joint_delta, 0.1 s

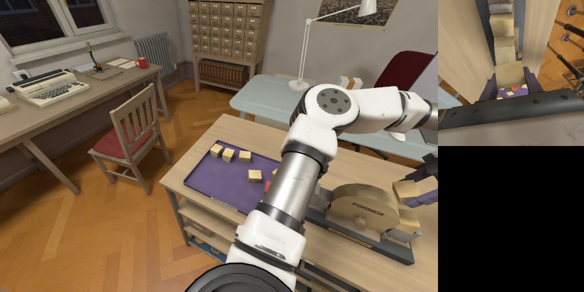R joints 9 113 97 81 69 105 6, 615 -379 221, 2 30 -95, -100 6 0, 50. Torso joints 620. Base. Camera 250 22 617, 70 19 -68, 26 -97 0

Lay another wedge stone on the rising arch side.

R563470516452541475562488 B500500500
